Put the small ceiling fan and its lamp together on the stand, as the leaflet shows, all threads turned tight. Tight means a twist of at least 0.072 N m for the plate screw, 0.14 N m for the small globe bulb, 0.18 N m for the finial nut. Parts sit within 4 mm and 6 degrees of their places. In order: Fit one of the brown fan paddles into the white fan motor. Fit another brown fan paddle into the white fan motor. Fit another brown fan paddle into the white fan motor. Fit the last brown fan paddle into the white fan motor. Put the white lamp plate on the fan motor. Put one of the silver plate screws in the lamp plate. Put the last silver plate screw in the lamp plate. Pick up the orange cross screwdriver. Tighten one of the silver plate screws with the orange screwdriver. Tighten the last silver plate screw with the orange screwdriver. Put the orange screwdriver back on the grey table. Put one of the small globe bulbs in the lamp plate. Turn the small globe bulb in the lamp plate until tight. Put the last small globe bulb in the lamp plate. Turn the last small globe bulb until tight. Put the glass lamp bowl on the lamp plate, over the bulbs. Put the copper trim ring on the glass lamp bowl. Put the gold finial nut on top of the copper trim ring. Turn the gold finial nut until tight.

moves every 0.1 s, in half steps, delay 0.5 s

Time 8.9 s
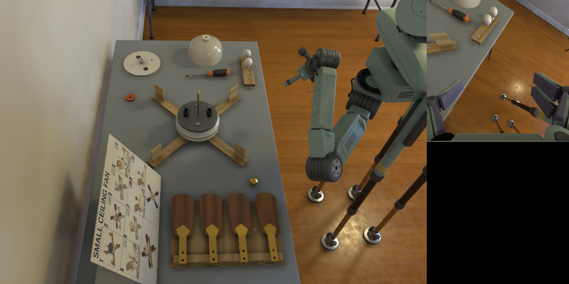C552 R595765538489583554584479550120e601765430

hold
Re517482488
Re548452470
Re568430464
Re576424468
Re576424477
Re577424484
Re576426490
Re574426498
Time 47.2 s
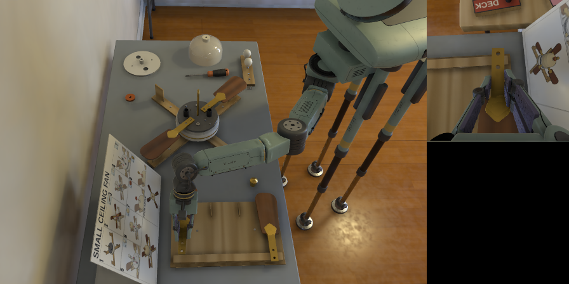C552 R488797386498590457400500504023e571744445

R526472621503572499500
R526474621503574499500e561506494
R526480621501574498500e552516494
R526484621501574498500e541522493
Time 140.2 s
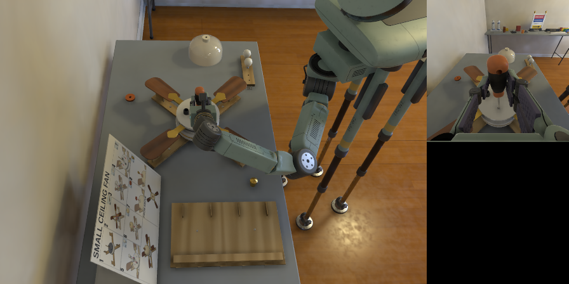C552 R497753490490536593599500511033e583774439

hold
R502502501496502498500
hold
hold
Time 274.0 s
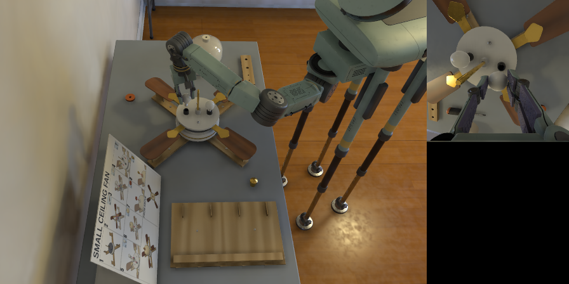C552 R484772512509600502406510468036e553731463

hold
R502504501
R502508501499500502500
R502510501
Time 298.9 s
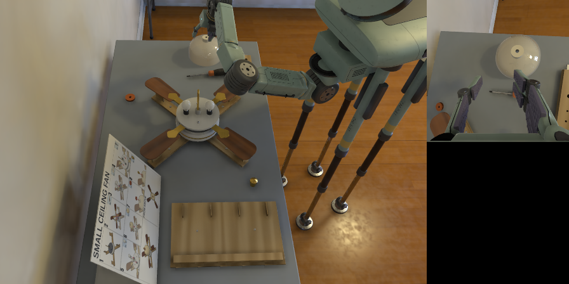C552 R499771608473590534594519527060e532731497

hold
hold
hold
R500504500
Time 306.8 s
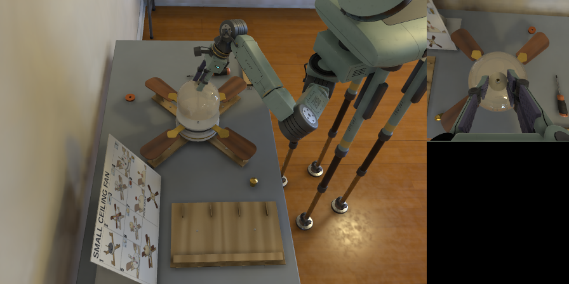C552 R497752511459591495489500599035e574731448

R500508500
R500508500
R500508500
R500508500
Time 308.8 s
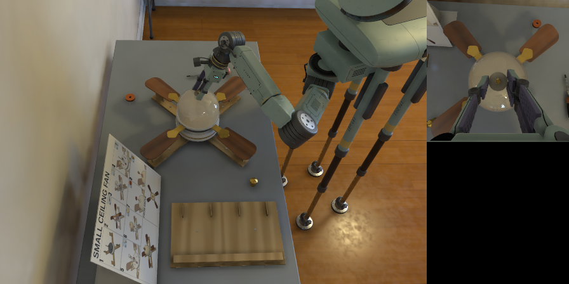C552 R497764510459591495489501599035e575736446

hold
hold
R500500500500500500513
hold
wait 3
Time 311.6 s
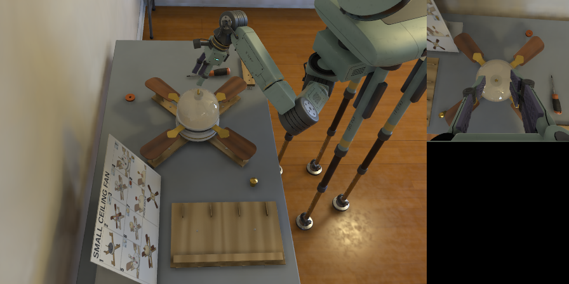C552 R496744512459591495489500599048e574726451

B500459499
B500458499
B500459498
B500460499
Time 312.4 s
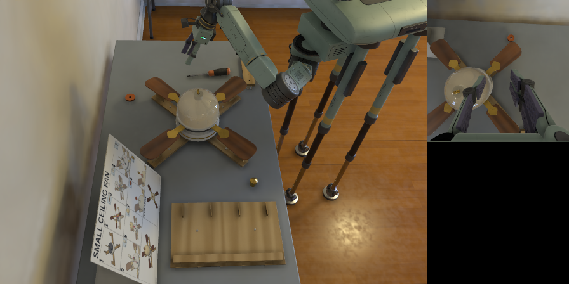C552 R485744541460591495489501599048e562726478

B500483499
B500490500
hold
hold
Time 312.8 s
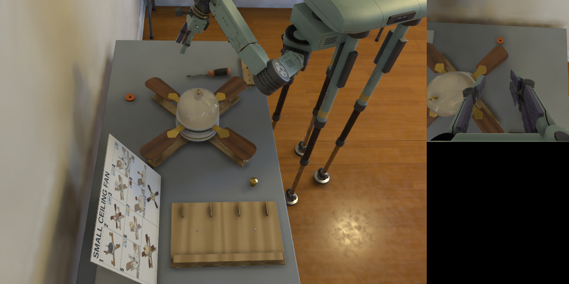C552 R479744555460591495490501599048e556726493

hold
hold
hold
hold
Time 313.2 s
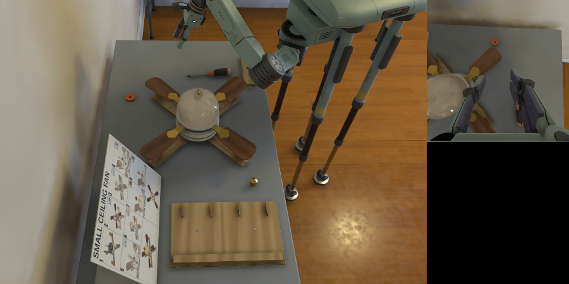C552 R476744562460591495490501599048e553726500

R488508497502496501500
R473518491504490502514
R452532485506482501500
R433546479508476502500
R411562473511468501500
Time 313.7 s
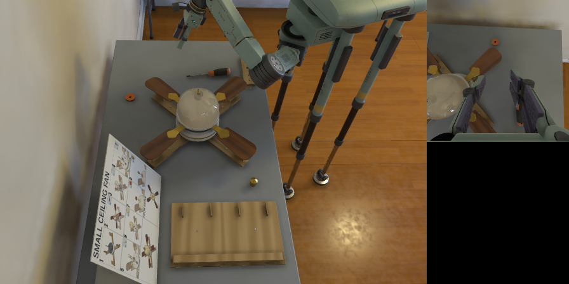C552 R477744561460591495490501599048e553726500

R401572470512464499500
R399578471511464496500
R399584471512462494500e434542530
R402588473511462490500
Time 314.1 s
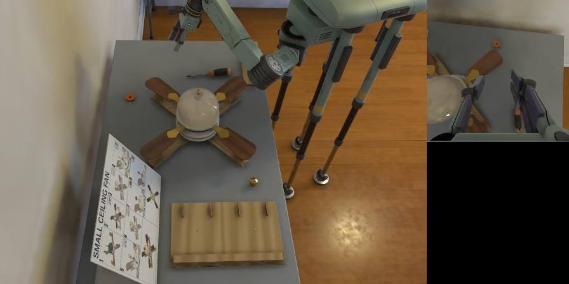C552 R471748559460591495483498598055e551727500

R406592474511464486500
R416594481509464482500
R425600490508462479500
R438596504505462480500
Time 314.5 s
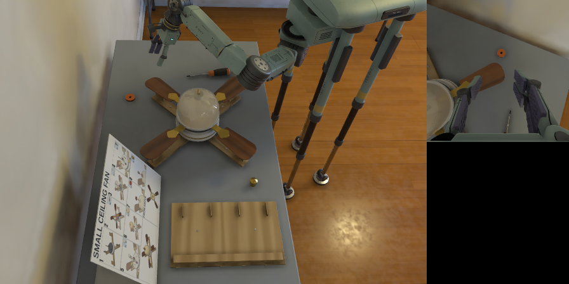C552 R451762554463593492459491591062e541732504

R454586513504466482500
R472562516502476486500
R486540511502484492500
R495518506
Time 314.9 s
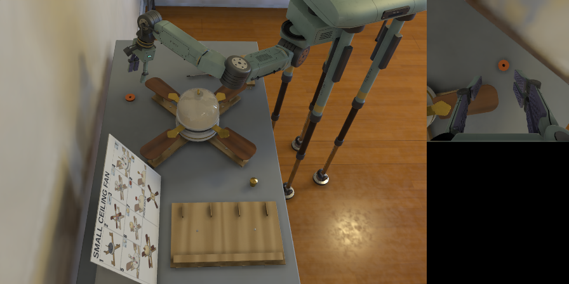C552 R432782548476597491435491576062e526741515

hold
R499500502500500500500
hold
hold
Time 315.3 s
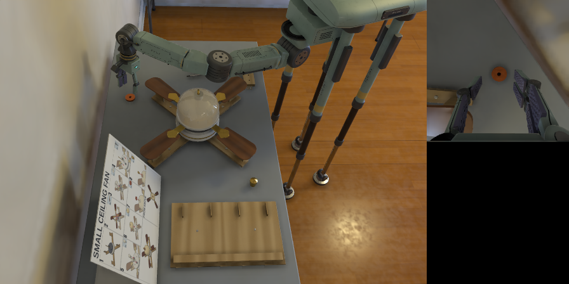C552 R422799550493599491419499558062e513749531

R500504500
R500510500
R500518500
R502524501
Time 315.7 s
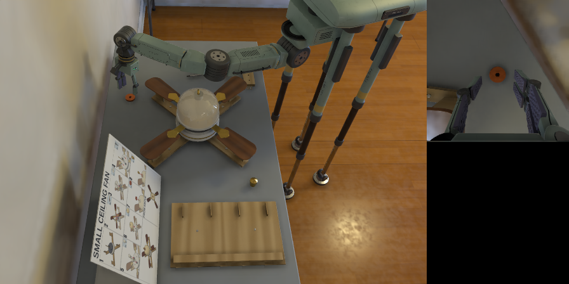C552 R421802551494599491417500555062e511750533

R502530501
R503534499
R501532498
R500526500
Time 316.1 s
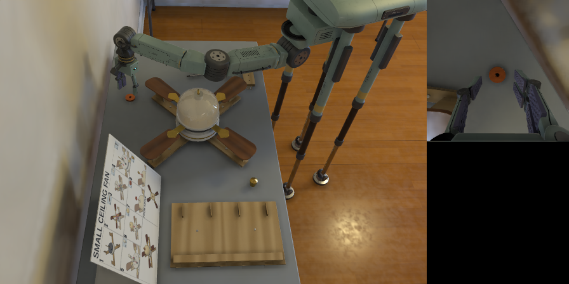C552 R421803551494599491417500555062e511751533

R499516502
R500510500
R500504500
hold
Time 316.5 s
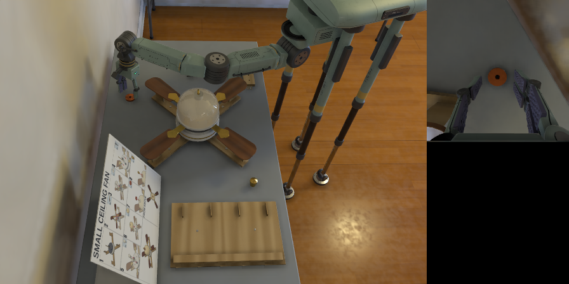C552 R421809551494599491417500555062e512754532

R500500500500500500474
hold
hold
hold
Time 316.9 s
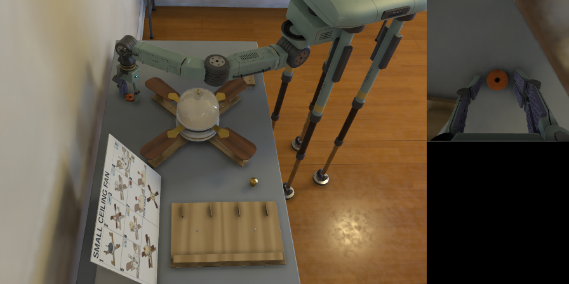C552 R421813551494599491417500555062e512756532

hold
hold
hold
hold
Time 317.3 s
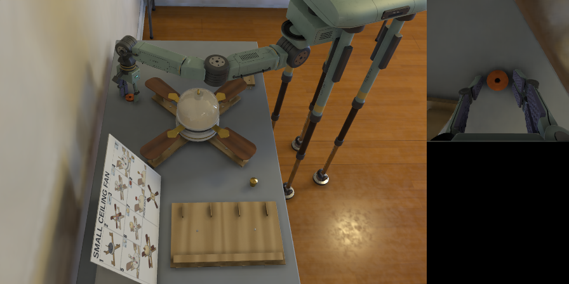C552 R421813551494599491417500555050e512756532

hold
R500496500
R500488500
R500476500
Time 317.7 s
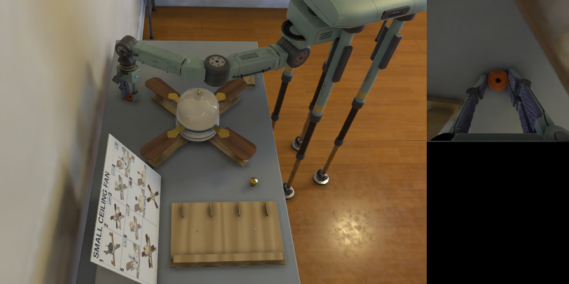C552 R421813551494599491417500555040e512756532

R500464500
R502456501
R502456501
R500466500
R498476499
hold
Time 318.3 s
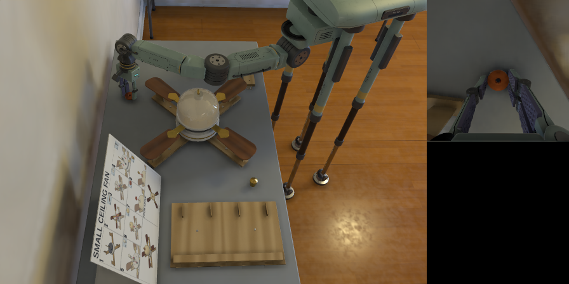C552 R421808551494599491417500555040e512754532

R500496500
hold
hold
R506492492498502504500
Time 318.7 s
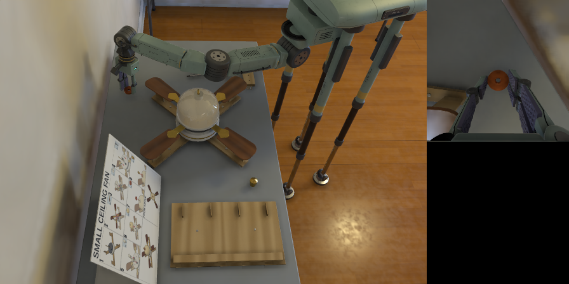C552 R421801551494599491417500555040e512750533

R511482481499504506500
R522464464498506513500
R532448453497508516500
R548432441496510518500
R558424439495512520500e582474413
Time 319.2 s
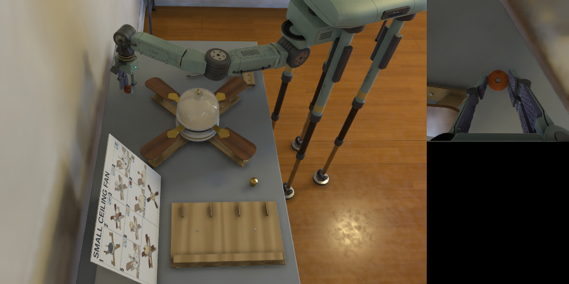C552 R421800551494599491417500555040e512750533

R571420441493512519500
R580420445492510516500
R585422452493510510500
R588428456493510505500
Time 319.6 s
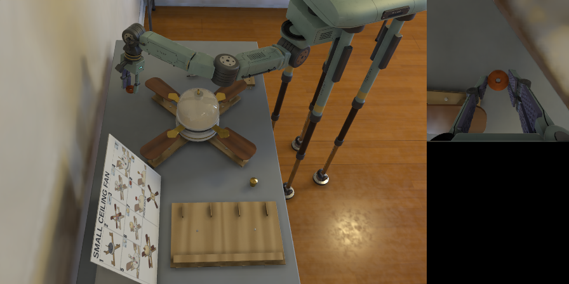C552 R427792543483598489420493560040e519746522

R592428453493510501500
R594430452494510495500
R597436451496510489500
R600444455499510484500
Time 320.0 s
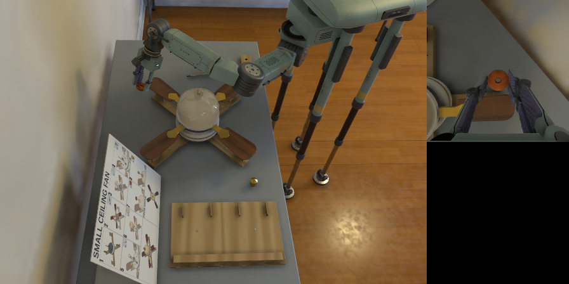C552 R442775531469594486427485566040e538739504

R604456459502512477500
R609470464506512474500
R597488474509510473500
R584500483510508476500e548484497
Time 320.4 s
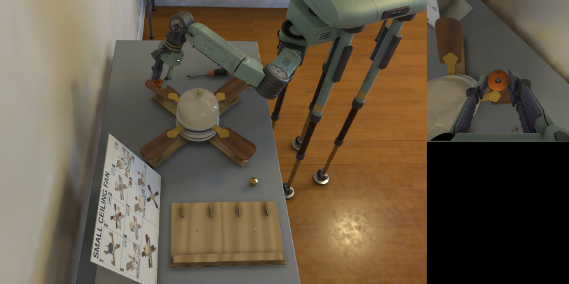C552 R462760521467593484432489573040e557733495

R561508489508506479500e539482501
R540510495506504487500
R519508498503502493500
hold
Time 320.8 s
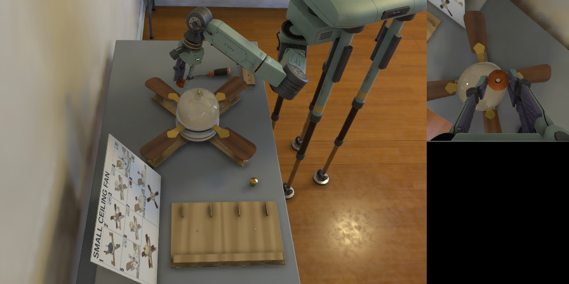C552 R484752513480597488437496578040e572729492

R500500500501500498500
hold
hold
R500502500
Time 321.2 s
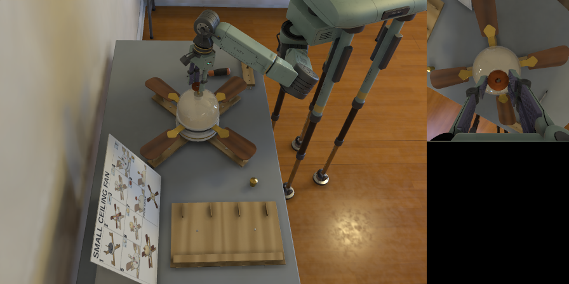C552 R495753511491599493440500580040e580727491

R500504500
R500508500
R502510501
R502510501
R503510499
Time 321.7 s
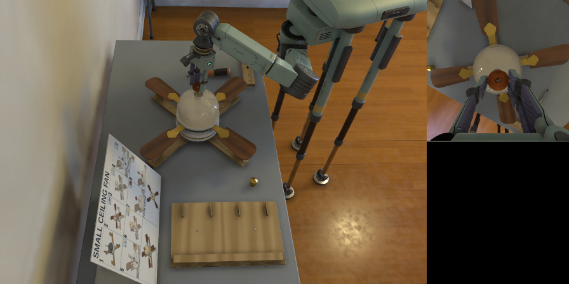C552 R496753511492599494440500580040e580727491

R501512498
R501512498
R500510500
R500510500
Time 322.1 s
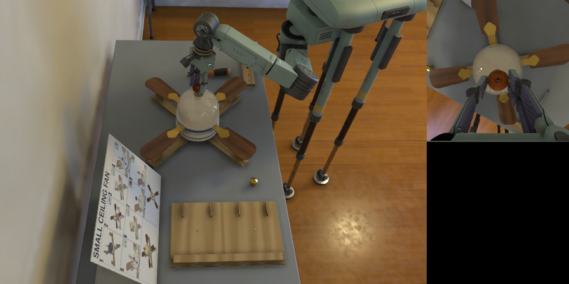C552 R496755511492599494440500580040e581728490

R500510500
R500510500
R500512500
R500512500
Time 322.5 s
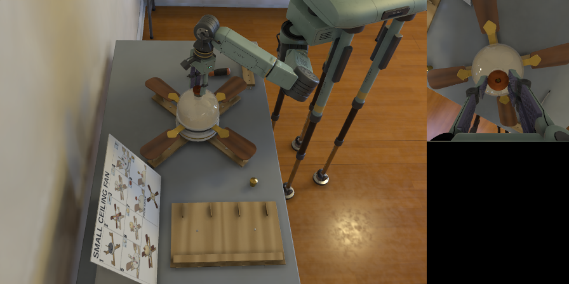C552 R496757510492599494440500580040e581729490

R500508500
R500506500
hold
hold
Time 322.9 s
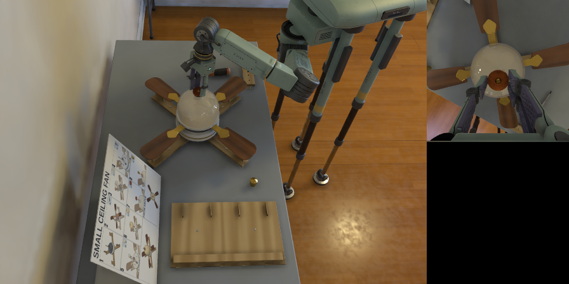C552 R496759511492599494440500580040e582730489

R500500500
hold
hold
hold
R500500500500500500514
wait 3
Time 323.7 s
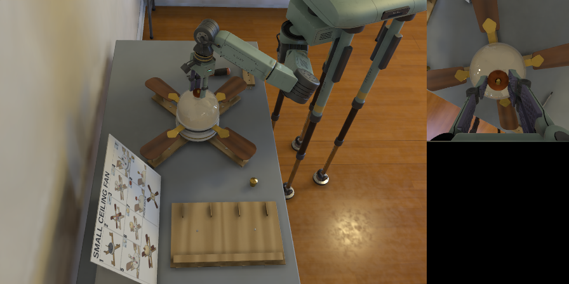C552 R496761510492599494440500580040e582731489

hold
hold
hold
R500494500
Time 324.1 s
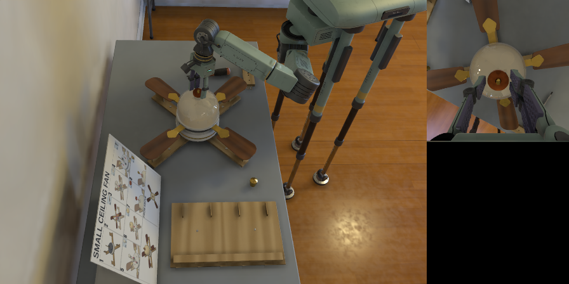C552 R496761510492599494440500580051e582731489

R501484498
R502468496
R509458486498496504494
R519456469495488511500
R533468445492478516500
R545488420488468521500
